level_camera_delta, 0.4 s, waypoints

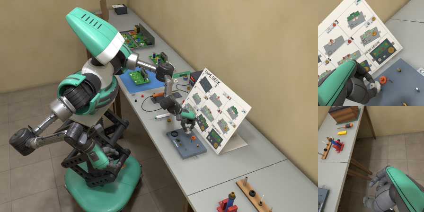R -158 895 838, 53 61 59, 30 52 -80, 15, tips 15 26 124, 15 68 125, 7 44 74, -10 41 66, -22 39 59. L 171 1016 1168, 6 100 1, -95 6 -32, 2, tips 15 -34 124, 16 -57 125, 6 -45 63, -11 -43 56, -22 -42 51. Base. Camera 1096, 1 60 80, 100 -2 0

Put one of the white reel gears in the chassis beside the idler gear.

R500500500500500500501t500500500i500500500m500500500r500500500l500500500 L501507501499500501498t501489497i502511496m500500500r500500500l501501500 B500500500
